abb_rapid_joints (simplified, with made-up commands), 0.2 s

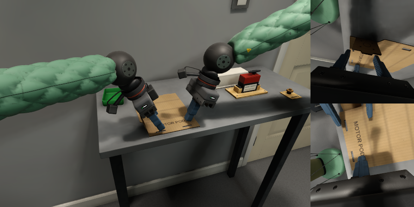R joints 130 32 -127 122 -59 42 -17, 628 -4 18, 3 38 -93, 100 -8 0, 0. L joints 113 52 -107 121 117 -60 -33, 639 106 31, -4 -46 -88, 100 -9 0, 66. Torso joints 445. Camera 182 276 404, 79 -29 -54, -35 -94 -2
T_ROB_R: MoveAbsJ [130.4,32.2,-127.2,121.9,-59.0,41.8,-17.0], v10, fine, tool0;
T_ROB_R: g_MoveTo 0.0;
T_ROB_L: MoveAbsJ [112.6,51.7,-106.6,121.2,116.7,-59.8,-32.6], v10, fine, tool0;
T_ROB_L: g_MoveTo 65.7;
Set_torso [445.3];

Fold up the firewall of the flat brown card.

T_ROB_R: MoveAbsJ [130.7,31.8,-127.3,121.5,-58.9,42.7,-17.1], v20, fine, tool0;
T_ROB_L: MoveAbsJ [112.6,51.5,-106.1,121.4,115.4,-60.7,-36.3], v20, fine, tool0;
T_ROB_L: g_MoveTo 61.7;
